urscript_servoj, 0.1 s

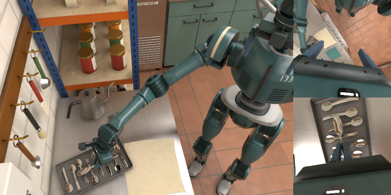R joints 61 29 -39 40 -142 71 26, 672 -416 48, 34 -15 -93, -42 -91 0, 9. L joints 157 2 -100 60 -26 115 -113, 288 -17 590, 0 0 -100, 0 100 0, 110. Torso joints 495. Camera 886 8 1058, -50 -36 -79, -59 81 0
servoj([1.0625, 0.5007, -0.6761, 0.7050, -2.4829, 1.2426, 0.4470]) # right
rq_move(234) # right
servoj([2.7342, 0.0413, -1.7518, 1.0510, -0.4546, 2.0104, -1.9730]) # left
rq_move(0) # left
set_torso([0.495])

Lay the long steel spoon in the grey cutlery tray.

servoj([1.0744, 0.4889, -0.6835, 0.6517, -2.4898, 1.2004, 0.4263]) # right
rq_move(254) # right
